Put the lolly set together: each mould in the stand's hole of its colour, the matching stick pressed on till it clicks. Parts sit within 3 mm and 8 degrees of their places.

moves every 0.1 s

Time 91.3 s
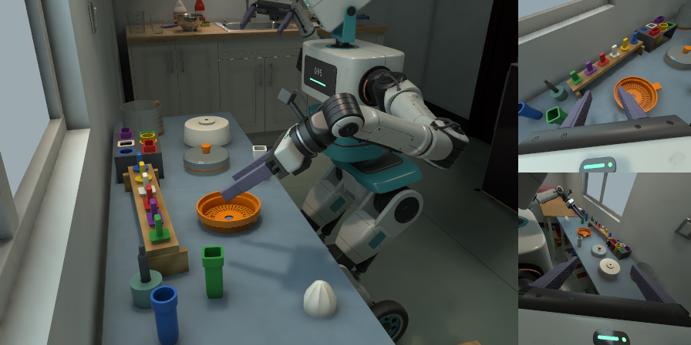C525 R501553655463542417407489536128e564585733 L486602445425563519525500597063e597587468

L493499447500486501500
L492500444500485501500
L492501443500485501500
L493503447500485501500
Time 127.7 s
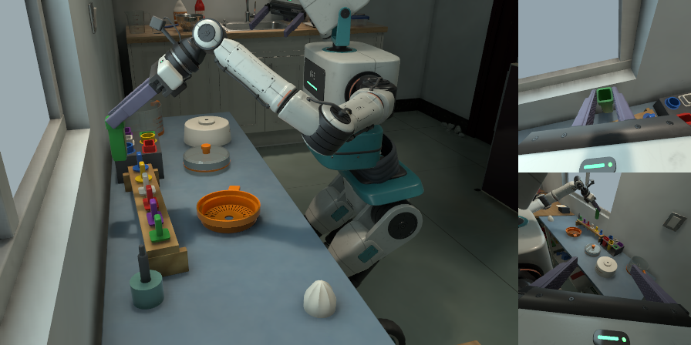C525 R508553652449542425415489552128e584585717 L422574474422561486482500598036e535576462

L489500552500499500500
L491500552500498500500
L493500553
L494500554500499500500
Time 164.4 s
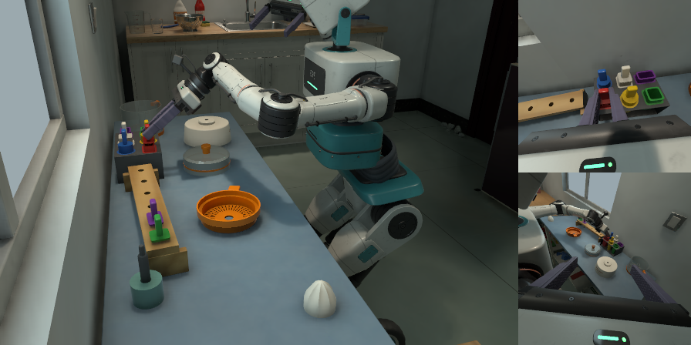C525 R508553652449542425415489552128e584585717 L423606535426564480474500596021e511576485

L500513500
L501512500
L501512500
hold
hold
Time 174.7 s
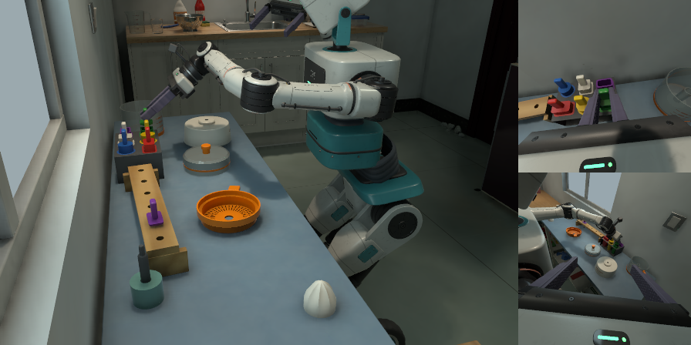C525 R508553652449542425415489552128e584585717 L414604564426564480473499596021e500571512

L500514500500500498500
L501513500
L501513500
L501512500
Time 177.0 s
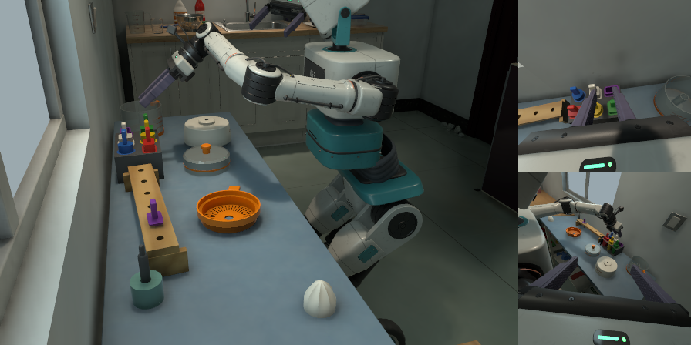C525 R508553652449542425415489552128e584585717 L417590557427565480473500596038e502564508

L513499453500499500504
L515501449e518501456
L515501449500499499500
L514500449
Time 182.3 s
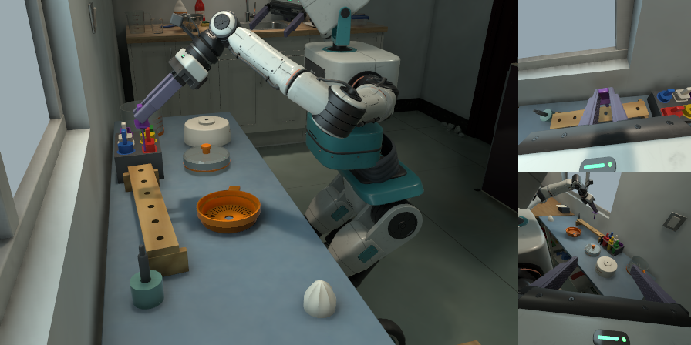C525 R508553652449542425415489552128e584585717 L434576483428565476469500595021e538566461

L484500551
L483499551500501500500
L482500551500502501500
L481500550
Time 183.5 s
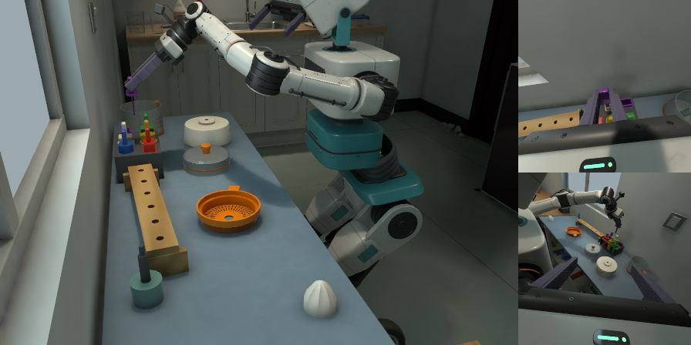C525 R508553652449542425415489552128e584585717 L411576547427565479472500596021e505557506

L497502508
L499501502500501500500
hold
hold
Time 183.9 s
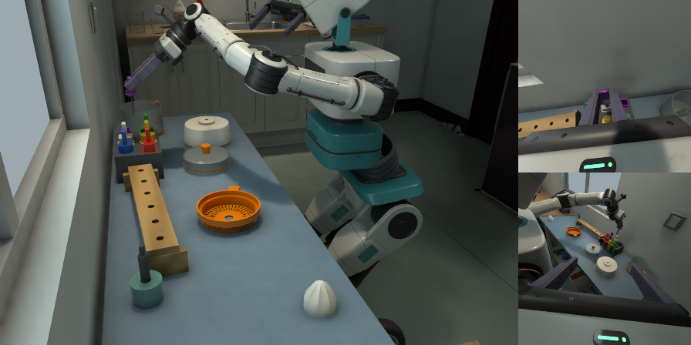C525 R508553652449542425415489552128e584585717 L410577549427565479473500596021e504558507

L493508506
L486516514
L482521519
L482521520
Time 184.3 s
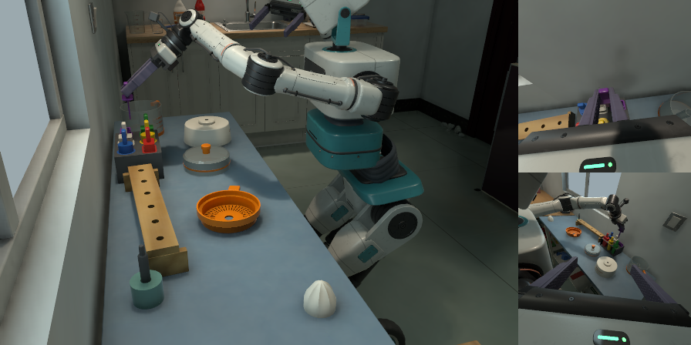C525 R508553652449542425415489552128e584585717 L405582554427565479473500596021e502560514

L484521518
L487521514
L492525508
L497530503
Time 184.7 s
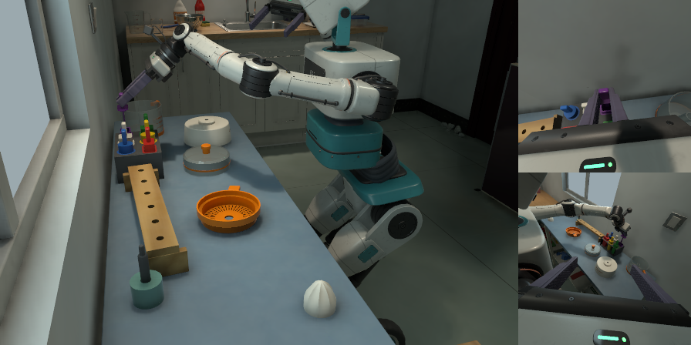C525 R508553652449542425415489552128e584585717 L400593560427565479473500596021e500565521

L500531500
L501528499
L500521500
L500517500
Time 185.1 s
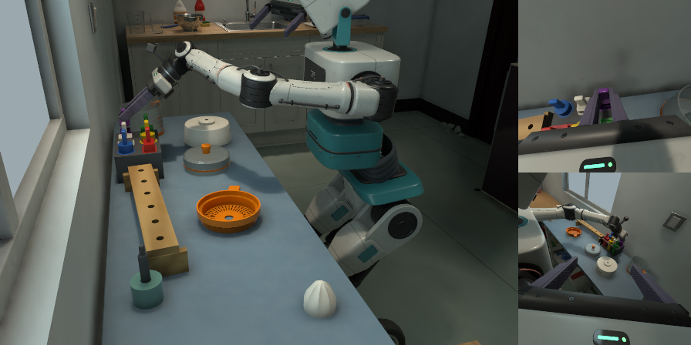C525 R508553652449542425415489552128e584585717 L400603560426564479473500596021e499571519

L500515500
L500514499
L500513499
L500512499
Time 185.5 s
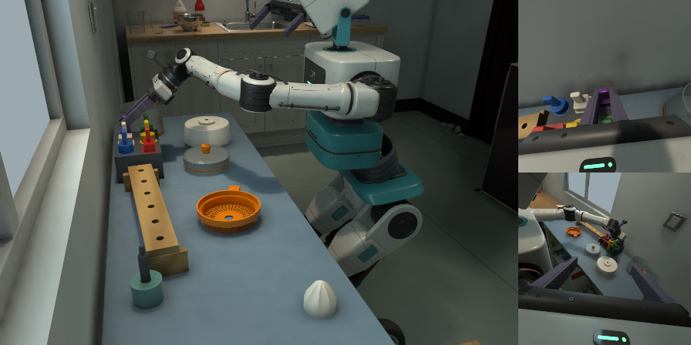C525 R508553652449542425415489552128e584585717 L400608560426564480473500596021e499573518

L500509500
hold
hold
L500505499
L500502499501500498513
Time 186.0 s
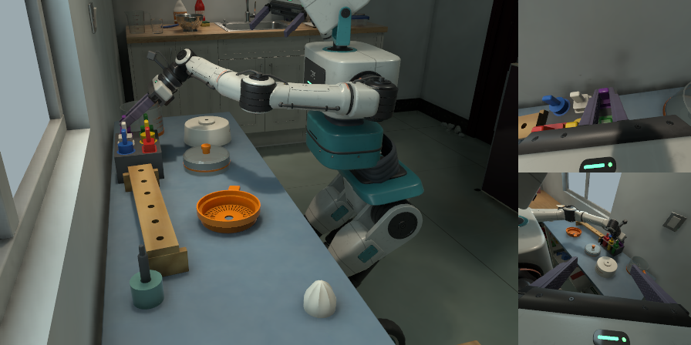C525 R508553652449542425415489552128e584585717 L400608560426564480473500596021e499573518

L500501500
hold
hold
hold
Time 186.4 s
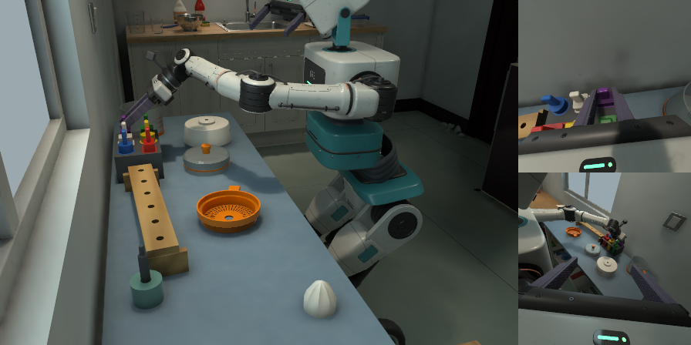C525 R508553652449542425415489552128e584585717 L400608560427565480473500596034e499573518

hold
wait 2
L501486499
L503471498499500500518
L511460496
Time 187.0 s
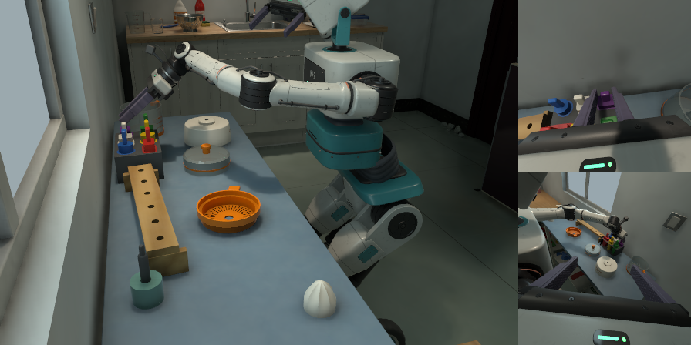C525 R508553652449542425415489552128e584585717 L400602560427565480473500596034e500570519

L519456494500500500536
L530461489
L539470485
L544480483
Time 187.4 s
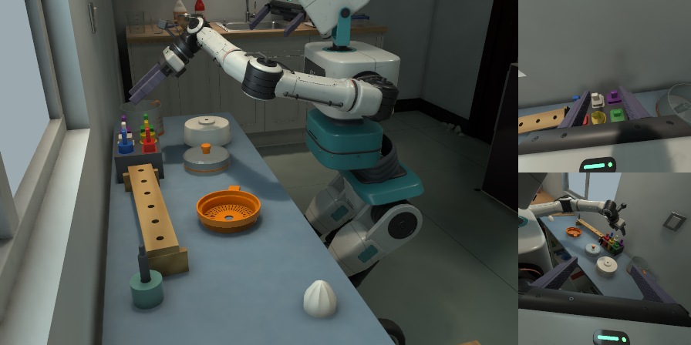C525 R508553652449542425415489552128e584585717 L413585556426564480474500596070e503561509

L545487483e513490467
L538493486
L527496489500499499500
L514499495
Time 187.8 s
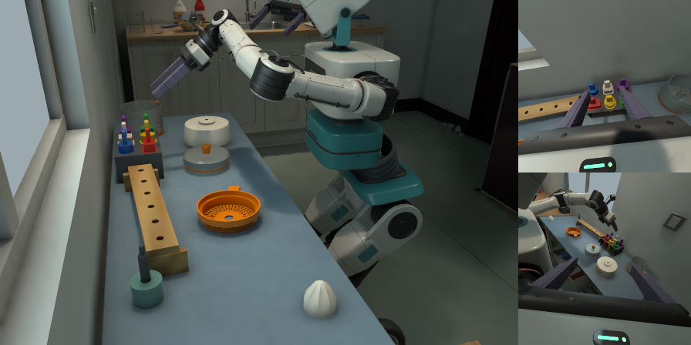C525 R508553652449542425415489552128e584585717 L429580549426564480474500596070e508558497

hold
L500501500
hold
hold
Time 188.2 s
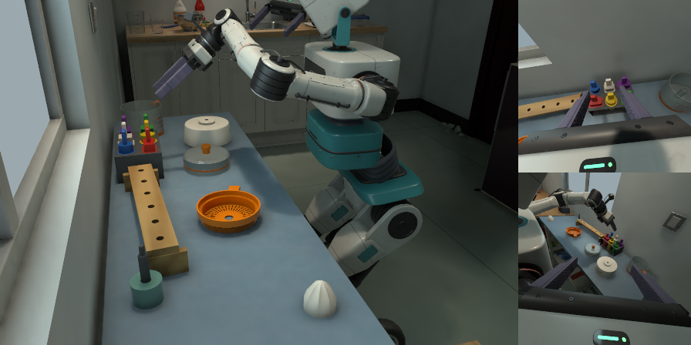C525 R508553652449542425415489552128e584585717 L430580549427565479473500596070e508558497

hold
hold
hold
hold
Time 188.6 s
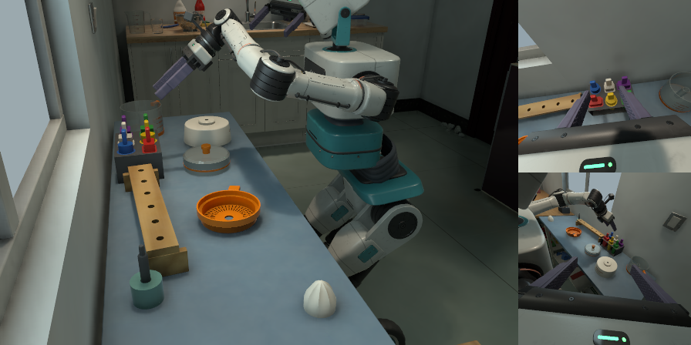C525 R508553652449542425415489552128e584585717 L430581549427565479473500596070e508558497

hold
hold
hold
hold
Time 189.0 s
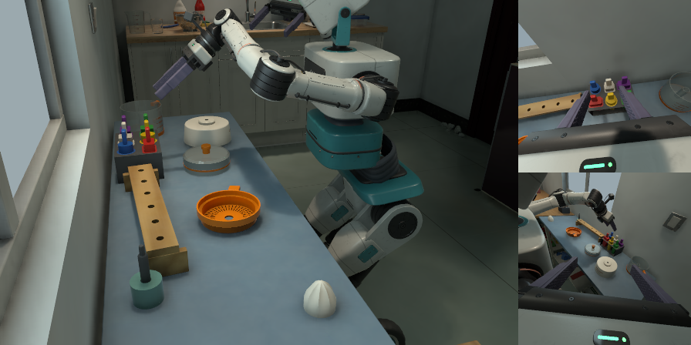C525 R508553652449542425415489552128e584585717 L430581549427565479473500596070e508558497

done
